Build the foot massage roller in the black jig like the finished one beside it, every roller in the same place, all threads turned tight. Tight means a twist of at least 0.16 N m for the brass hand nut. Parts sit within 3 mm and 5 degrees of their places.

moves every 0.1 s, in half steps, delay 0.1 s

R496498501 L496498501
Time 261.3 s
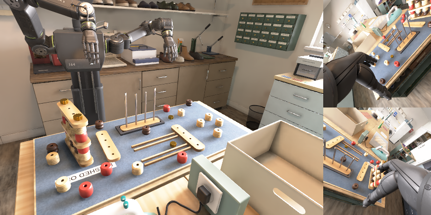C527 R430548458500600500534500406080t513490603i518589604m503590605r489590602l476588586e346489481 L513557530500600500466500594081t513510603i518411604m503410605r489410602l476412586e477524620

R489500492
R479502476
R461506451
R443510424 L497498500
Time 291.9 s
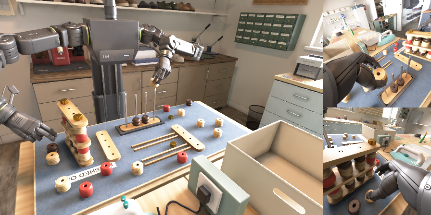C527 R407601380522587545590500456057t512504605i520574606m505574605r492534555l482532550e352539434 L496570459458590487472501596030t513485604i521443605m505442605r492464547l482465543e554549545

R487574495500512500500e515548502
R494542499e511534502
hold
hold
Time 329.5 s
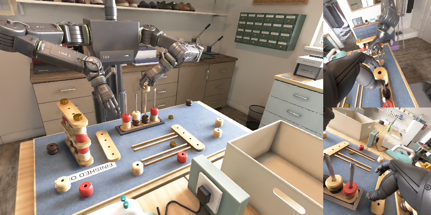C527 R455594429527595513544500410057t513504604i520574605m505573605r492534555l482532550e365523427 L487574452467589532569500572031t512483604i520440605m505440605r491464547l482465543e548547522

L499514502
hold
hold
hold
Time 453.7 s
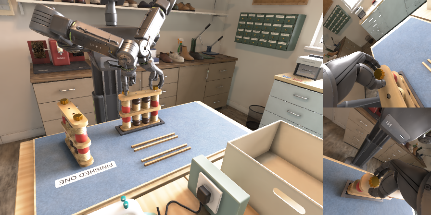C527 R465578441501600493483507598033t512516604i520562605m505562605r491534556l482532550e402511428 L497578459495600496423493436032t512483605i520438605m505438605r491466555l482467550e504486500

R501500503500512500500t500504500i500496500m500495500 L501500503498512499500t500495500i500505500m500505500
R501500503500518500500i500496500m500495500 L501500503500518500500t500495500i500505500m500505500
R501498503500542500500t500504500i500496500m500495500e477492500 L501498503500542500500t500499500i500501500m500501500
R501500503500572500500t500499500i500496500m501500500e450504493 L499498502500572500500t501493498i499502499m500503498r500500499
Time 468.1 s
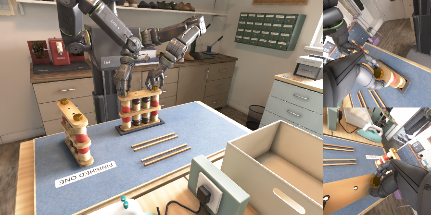C527 R466578441501600507479507403037t512515604i520564605m505565605r491533553l481534547e415484450 L498579460508600503595491530037t512485604i520436605m505436606r492466552l482467547e547512525

R496498502499368497500r500500502l500500501e382552429 L492496498496368502500e446384524
R496498502499386497500l500500501e390562434 L493496500498386503500l500500501e412364496
R497498501499404497500l500500501e404562450 L496496502498404503500r500500501e410388486
R498500499499414497500l500500501e415562458 L497496505501414503500e449440488
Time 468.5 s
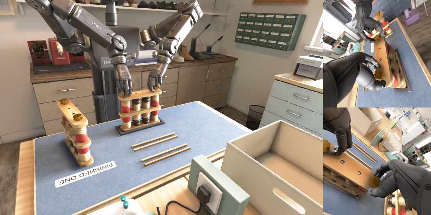C527 R465578441496600507550508414036t512515604i520563605m505564605r491533555l482533548e396491438 L497579459505600507550492586037t513485604i520436605m505436606r492467554l482467550e541495530

R499500502500404500500e416564466 L500498504499404502500e507514492
R501500503500386500500e417564471 L502498501497384501500e545568480
R501500503500372500500l501500501 L505496496496368500500e539576458
R502500501499370497500e448566478 L505496496496366500500
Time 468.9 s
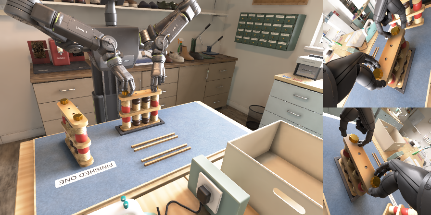C527 R465578441491600503593509466036t512515604i520563605m505564605r491533555l482533549e379503431 L497579460499600509485491598037t513485604i520436605m505436606r492467555l482467550e539495527

R501498498500370496500e463596468 L501496498497366498500e457502420
R498498499502366497500l500499501 L497498501499364497500e414462414
R496498500504360498500 L496498502499358497500e381440415
R498498503504354498500 L500498504499354497500e381452422
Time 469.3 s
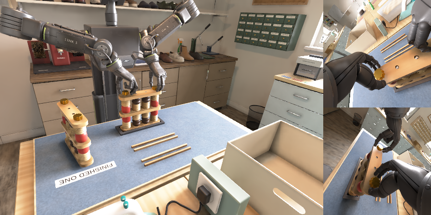C527 R465578441491600497595509531036t512515604i520563605m505564605r491533555l482533550e375514428 L497579460494600505426492567037t513485604i520436605m505436606r492467555l482467550e534495517

R500498507504352498500 L501498505499354497500e387464432
R502498508502352497500e590532486 L501498505501354498500e391476441
R503498507502360497500e597496498 L500498504500362500500e401482452
R501496505501376498500e597464509 L497498505500376500500e420492462
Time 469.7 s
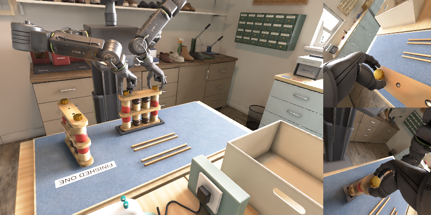C527 R465579441498600493530507595036t512515604i520563605m505564605r491533555l482533550e389524424 L497579460493600499402493479037t513485604i520436605m505436606r492467555l482467550e510486504

R500496504500402500500e586436519 L495496504500400500500
R500496504500430500500e570432523 L498498503500430500500
R499498502499456502500e549444523 L498498503500456500500
hold
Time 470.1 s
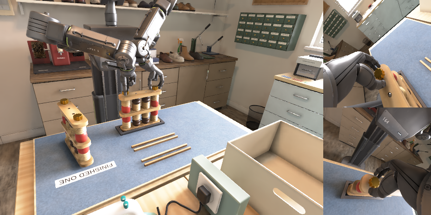C527 R465578441502600494483506598036t512515604i520563605m505564605r491533555l482533550e401514427 L497578460495600496423493436037t513485604i520436605m505436606r492467555l482467550e504487500

hold
R499498502 L499500502
hold
hold
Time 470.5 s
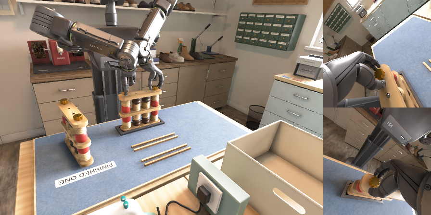C527 R465578441501600493480507598036t512515604i520563605m505564605r491533555l482533550e402512428 L497578460495600495426493433037t513485604i520436605m505436606r492467555l482467550e504487500

R499498502500506500500t500502500i500499500m500498500 L501498503500508500500t500498500i500502500m500503500
R499500502500514500500t500505500i500496500m500496500 L498498503500514500500t500495500i500505500m500506500
R499500502500514500500m500496500 L498498503500514500500
R499500502498512499500t500504500i500496500m500496500 L498498503500512500500t500496500i500505500m500506500
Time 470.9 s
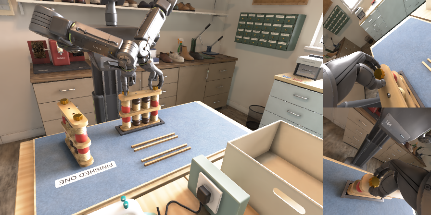C527 R465578441501600493484507598030t513518604i520561605m505561605r491533555l482533550e402512428 L497578460495600496423493437030t513482604i520439605m505440606r492467555l482467550e504487500

R499498502498512499500t500503500i500496500m500496500 L499498502500512500500t500496500i500505500m500506500
R500498504500518500500t500504500i500496500m500496500 L501500503500518500500t500496500i500505500m500506500
R500498504500542500500t500499500i500496500m500496500e477492500 L499500502500542500500t500496500i499500500m500500499
R501500503500570500500i500496500m500496500 L500500500500570500500t500498500i499502500m500503499
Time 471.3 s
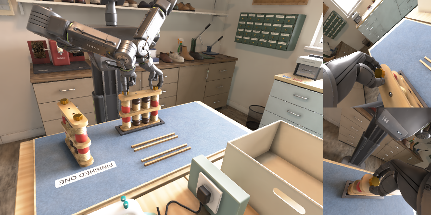C527 R465578441500600493497507600024t512519605i520556605m505556605r491533555l482533550e399512428 L497578460494600497415493448022t513478605i520443606m505444606r492467555l482467550e505486501

R499500502500600500500i500501500m500496500e424512491 L500500500499602502500t500493498i499505499m500505498r500499499l500500499e512476531
R499500502500622500500m500496500e406524490 L499498502499624502500t501488496i499508498m500509497r500500498l500500498e546486539
R500498500501634498500t501505500i500498500m500499500 L497498501500638500500t501485496i499508498r500500497l501500498e586506547
R500498500499640497500t501511498i499494499m500496498r500501498l501501498e419476514 L496498500500642500500t500486496l501500498
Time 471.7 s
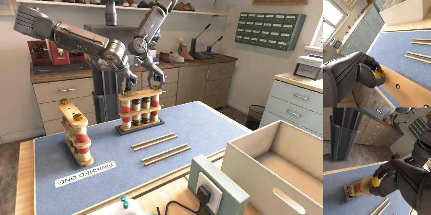C527 R465579441495600494557508582024t512519604i520556605m505555606r491533555l482533550e385512427 L497578460493600501401493510020t513477604i520443606m505445605r492467553l482467548e511483507

R501498498499640497500t501515496i499492498m500492496r500500497l501500498e441454525 L496498500499642502500r500500498l501500498e612530562
R502498501500636496500t501514496i499493498m500491496l501500498 L495498501499638502500t500487496r500500498l500500498e627554572
R499496502500624496500r500500498l500500498e504406547 L495498501497628501500m500508497r500500498l500500498e626570573
R499496502502612497500r500500498e517420541 L497500501497616501500e613576572
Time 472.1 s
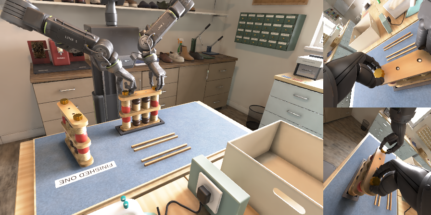C527 R465579441492600498598508517020t513521604i520553605m506555605r492533553l482533548e379501433 L497578460496600507439492579020t512476604i520443606m505444606r492467550l482467546e531490518

R498498503503608499500r500500498l500500498e515470514 L497500501497610501500r500500498l500500498e598578570
R497498501501618498500r500500498e516516489 L496500500500618500500e583578571
R498496499499630497500r500500498l501501498 L495498501500630500500e569576564
R498496496498634496500 L497498501500634500500
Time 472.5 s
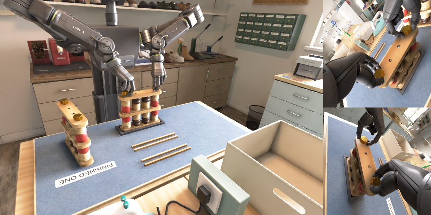C527 R465579441492600504592509462019t512522604i520553605m506556605r492533551l482533546e381497434 L497579460500600508493492599020t512478604i519445605m505446605r492467549l482467544e542500527

R497496498497634498500m499491497r500501498l500501498 L497498501497634501500t502486496i500506498m500507498r500499499l500499499e547586531
R496496500498636499500e606474517 L497498501496636502500e539604505
R497496501498638499500e623452544 L497498501498640503500
R497496501497640501500e629440566 L496498502499644502500
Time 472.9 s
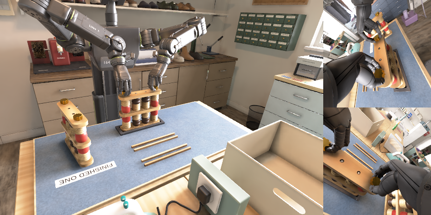C527 R465579441497600508538508408020t513522604i520553605m505555605r492534548l482534544e393496434 L497579460506600507565491576020t513478604i520444605m505446605r492466548l482466543e551513533

R495496501497640501500r500501499l500501499e619452569 L495498504499646502500i499507498m500506498r499499499l500499500
R495496504499642502500e607468567 L495498504499648502500e474538419
R494496506500640500500e595478564 L495498504501646503500e458502410
R497496505500628500500e577490551 L495498504501632503500e449468411
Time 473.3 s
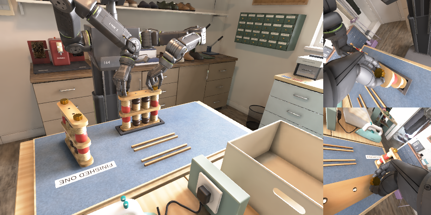C527 R465579440503600507458507409019t513522604i520553605m505555605r492535547l482535543e413488445 L497579460508600500600492502020t514477604i520443605m505446606r491465547l482465543e551524524

R497496505500608500500e562494544 L498498503500614500500e442444421
R499496506500580500500t500512497r500501499 L498498503501586498500e442436437
R500496504500556500500 L498498503499558497500t498487496r500499500e450438456
R500496504500532500500 L501498503499534497500
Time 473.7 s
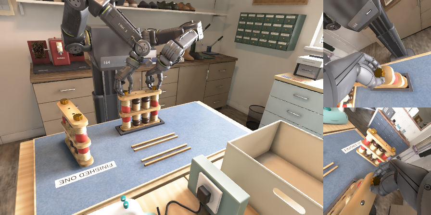C527 R465579440506600503413507452019t513523604i520554605m505556606r492536547l482535543e425486453 L496579460504600496581494441019t514477604i521444605m505446605r491465547l482465543e541515510

hold
R500498504501504498500
L501498503
hold
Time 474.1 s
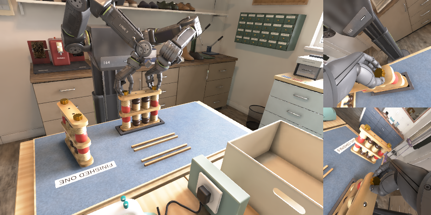C527 R465579440506600503409506458019t513523604i520554605m505556606r492536547l482535543e426487453 L496579460504600495576494436019t514477604i521443605m505446606r491464547l482465543e539513509

hold
R498498503500500500500
hold
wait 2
R501498503501486498500t499507499i499495499m500493498 L499498502500494496500t499492498i499506499m500504499
